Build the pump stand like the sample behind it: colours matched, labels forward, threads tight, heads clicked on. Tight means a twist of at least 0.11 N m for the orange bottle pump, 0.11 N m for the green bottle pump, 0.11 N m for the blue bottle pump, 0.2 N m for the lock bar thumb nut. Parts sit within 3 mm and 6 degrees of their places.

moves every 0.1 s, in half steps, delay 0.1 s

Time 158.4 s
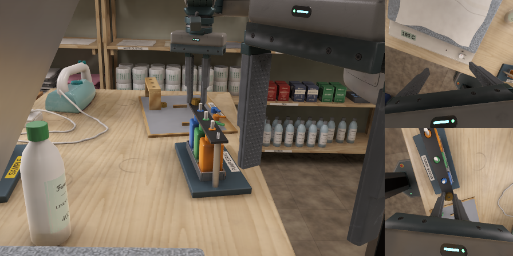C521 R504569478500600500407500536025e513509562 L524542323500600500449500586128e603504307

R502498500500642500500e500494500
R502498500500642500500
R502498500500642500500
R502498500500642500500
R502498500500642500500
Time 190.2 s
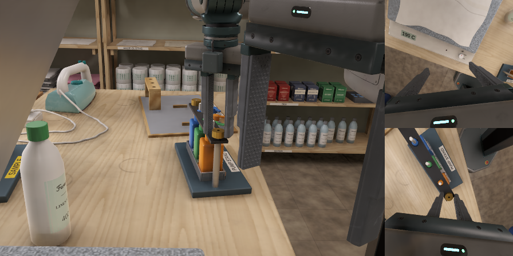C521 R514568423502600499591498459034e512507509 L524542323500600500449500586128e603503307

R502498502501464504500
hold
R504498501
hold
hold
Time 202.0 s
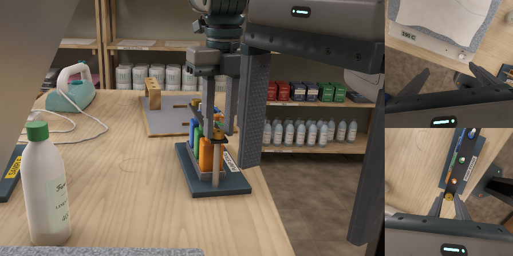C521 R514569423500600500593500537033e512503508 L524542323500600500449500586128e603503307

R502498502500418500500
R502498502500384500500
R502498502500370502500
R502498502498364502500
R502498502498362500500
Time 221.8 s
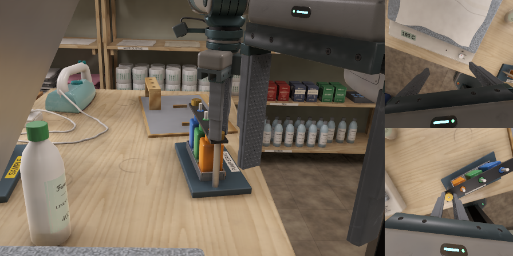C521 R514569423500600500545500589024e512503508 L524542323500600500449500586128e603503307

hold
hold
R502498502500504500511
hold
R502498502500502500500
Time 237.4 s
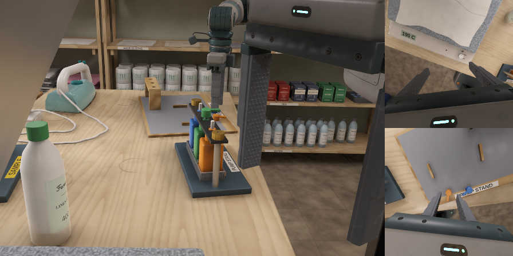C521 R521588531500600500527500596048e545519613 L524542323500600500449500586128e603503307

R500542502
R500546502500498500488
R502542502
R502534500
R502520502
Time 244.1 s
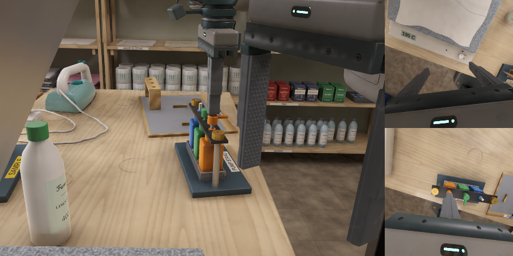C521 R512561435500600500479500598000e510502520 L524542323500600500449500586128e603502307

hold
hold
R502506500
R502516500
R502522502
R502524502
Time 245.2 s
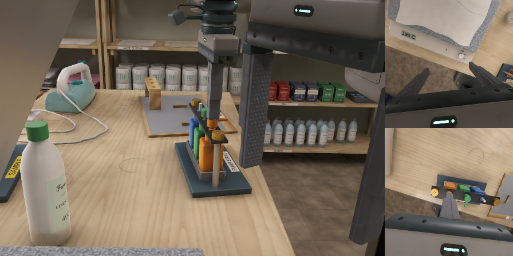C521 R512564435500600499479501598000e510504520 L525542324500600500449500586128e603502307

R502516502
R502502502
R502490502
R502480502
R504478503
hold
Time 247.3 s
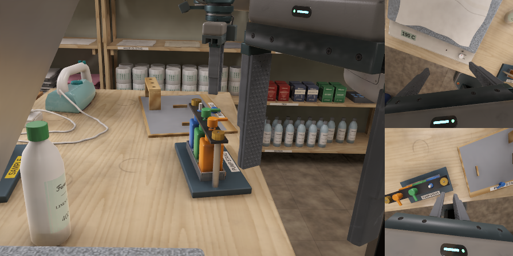C521 R515563484500600499530501595027e514503566 L524542323500600500449500586128e603502307

R514520652502544500500e570510642
R514520652500544500505e582508640
R514520650500546498500
R514520650500546498506
R514520650502546498500
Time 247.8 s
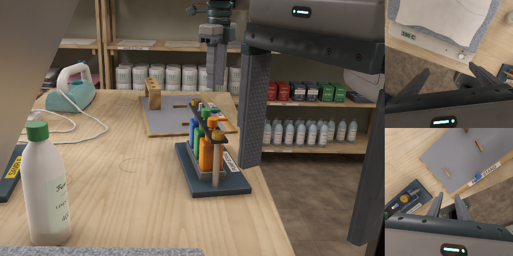C521 R518568519500600499562501578043e535507603 L524542323500600500449500586128e603502307

R512524647502544500503
R512534635502540500500
R511548617500534500500
R509566588500526500500
R505576559502518500500e548524531
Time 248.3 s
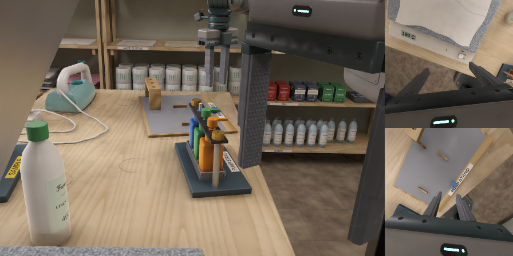C521 R520576546500600499582501558046e557512623 L525542324500600500449500586128e603502307

R503574533e524526514
R502564514e508522503 Le496500499
R501540504
hold
hold
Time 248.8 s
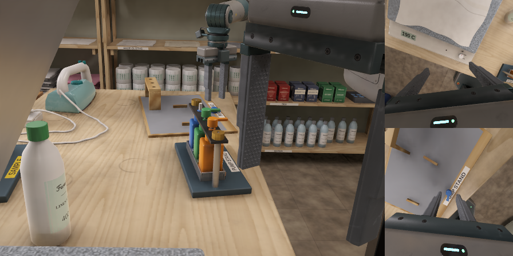C521 R520588550500600500584500554046e561516625 L524542323500600500449500586128e603503307

hold
hold
R502514502
R502528502500498500500
R502542502
R500546500500498500490
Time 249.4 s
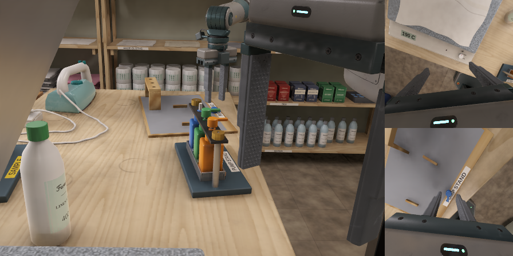C521 R520590550500600500584500555046e561517625 L524542323500600500449500586128e603503307

R502542500
R502534500
R502520502
hold
hold
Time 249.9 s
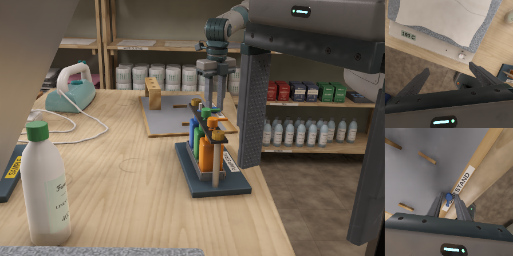C521 R520599550500600500583500555036e560521624 L524542324500600500449500586128e603503307

R502498502500500500491
hold
R502498500
hold
R502498500498500502487
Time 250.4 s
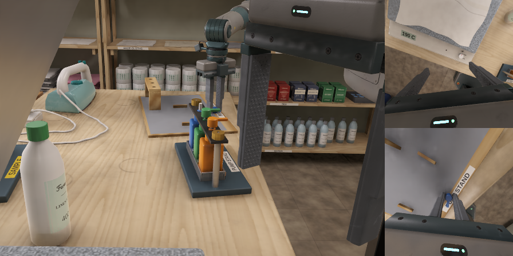C521 R520599550500600501583499555027e560521624 L524542324500600500449500586128e603503307

hold
hold
R502500502500500500500
R502500500
R502500500500500500490
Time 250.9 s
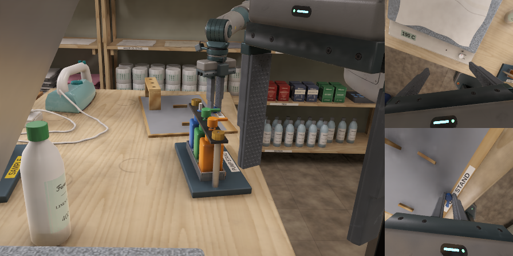C521 R520599550500600500583500555021e561521624 L524542324500600500449500586128e603503307

hold
R502498502500500500500
R502496502
R502478500
R501454492500496500500
R498428473500488500500
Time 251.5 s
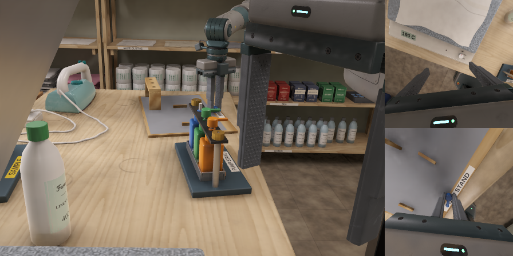C521 R520596550500600500583500556021e561520624 L524542324500600500449500586128e603503307

R493414450500480500500e448464468
R486414419500468500500e421464448
R482422392500456500500e400466426
R480432374500450500500e387474404
R480438366500446500500e385472390
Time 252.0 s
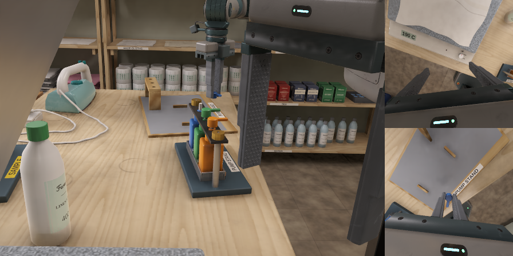C521 R517581535500600500570500571021e550514617 L524542324500600500449500586128e603503307

R482444366500446500500e392470383
R482444366498446500500
R480444366498446500500
R480444366498446500500
R480444366498446500500
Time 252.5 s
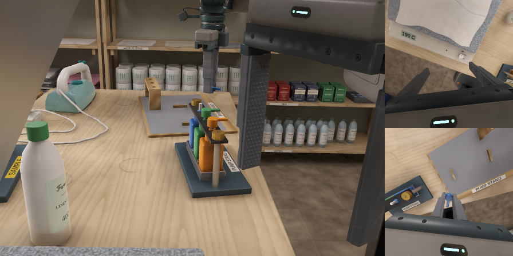C521 R512567503500600500533499594021e524506587 L524542323500600500449500586128e603503307

R480444366500446500500
R479444367500446502500
R481450370498448502500
R484470380498452502500
R485494399498458502500
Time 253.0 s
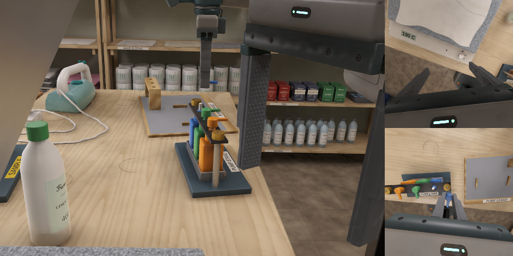C521 R508557477501600501498499600021e514501564 L524542323500600500449500586128e603503307

R490520432498472502500
R495536465498484502500
R500532490
hold
hold
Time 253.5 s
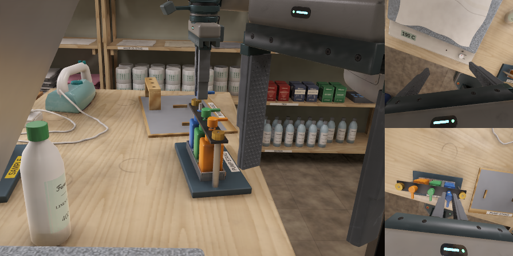C521 R506562466500600500481500598021e511503550 L524542324500600500449500586128e603503307

hold
R504498501
hold
hold
R502506502500498500500
R500512502
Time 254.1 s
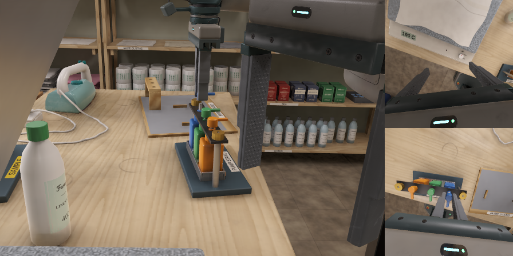C521 R506562466500600500481500598021e511503550 L524542323500600500449500586128e603503307

R500518502
R500516502500498500500
R502516502
R502514502
hold
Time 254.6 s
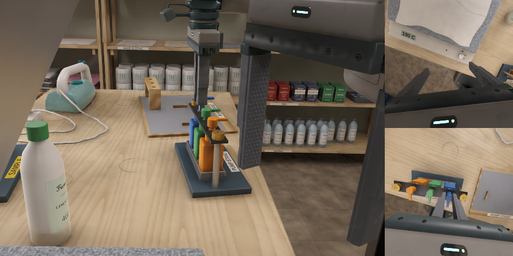C521 R506565466500600500480500598021e510505550 L524542323500600500449500586128e603503307

R502510502
hold
hold
R502502502
R502500502500500500510
R502498502500500500509
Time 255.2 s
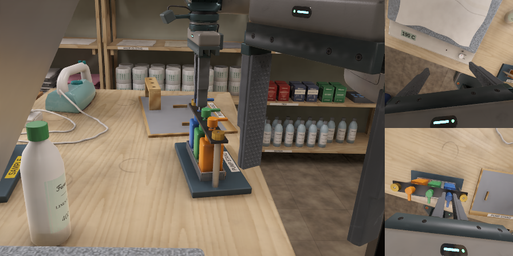C521 R506566466500600500479500598021e510506550 L524542323500600500449500586128e603503307

hold
hold
R504494503
R504478503
R504462503500500500497
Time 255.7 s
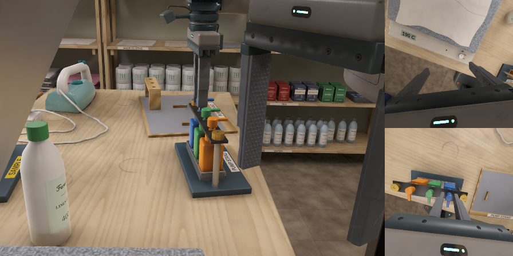C521 R506565466500600500479500598030e510505550 L524542323500600500449500586128e603503307

R504464503
hold
hold
R502498502
R502498502500500500473
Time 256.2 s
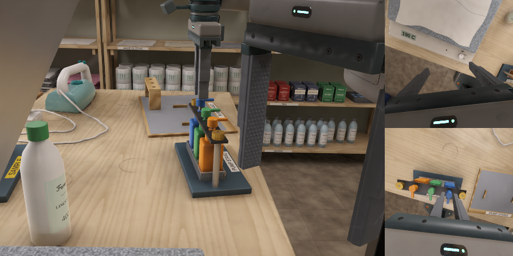C521 R506561466500600500480500598027e511503550 L524542323500600500449500586128e603503307

hold
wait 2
R502504502
R502512502
R502520502
R502524502
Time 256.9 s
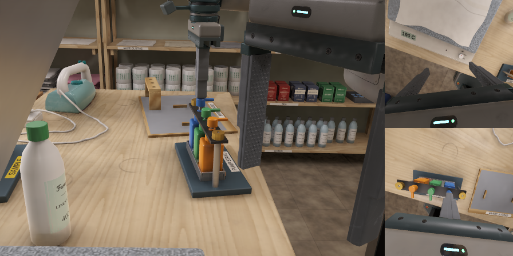C521 R506562466500600501480499598000e511503550 L524542323500600500449500586128e603503307

R502528502
R502536502
R502538502
hold
hold
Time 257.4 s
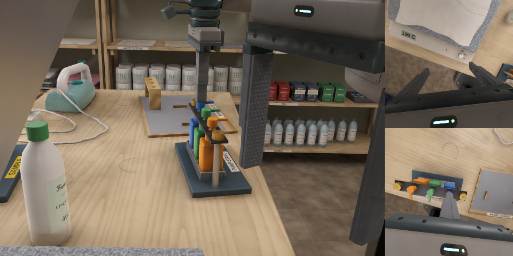C521 R506564466500600500480500598000e510505550 L525542324500600500449500586128e603502307

hold
R502510502
R502488502
R503456505
R509420509498500500516
R526398530e509436524
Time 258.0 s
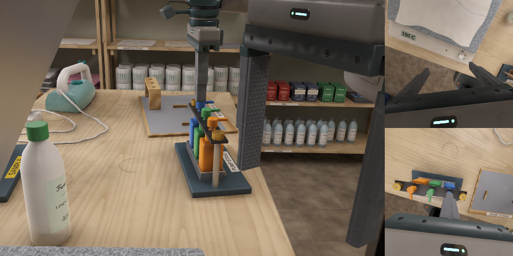C521 R505562466500600501479499598000e510504550 L524543323500600500449500586128e603503307

R546402555500500502521e515434547
R563420580
R571440596500500500516
R570454597e535450590
R568464589500500498508e538448585
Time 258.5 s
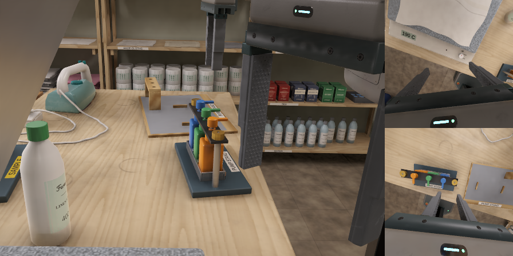C521 R514544477499600500480500598052e514491561 L525542323500600500449500586128e603503307

R558470573e534454568
R546478555
R527486534
hold
hold
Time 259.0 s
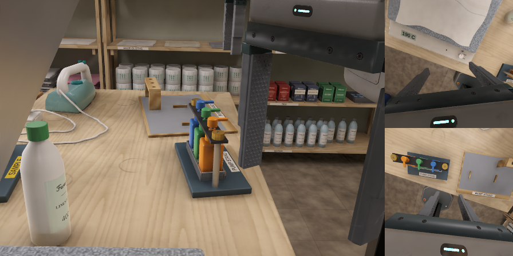C521 R526538492499600500479500598060e521483576 L525542323500600500449500586128e603503307

hold
hold
hold
hold
hold
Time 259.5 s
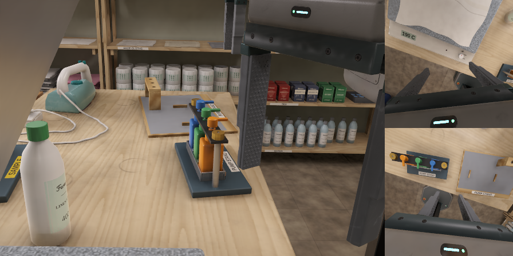C521 R526538492500600500480500598060e521483576 L524542323500600500449500586128e603503307

hold
hold
hold
hold
hold
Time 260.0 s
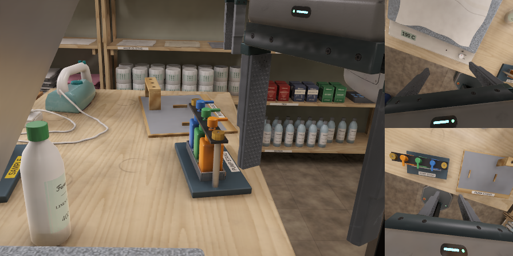C521 R526538492500600500480500598060e521483576 L524542323500600500449500586128e603503307

done
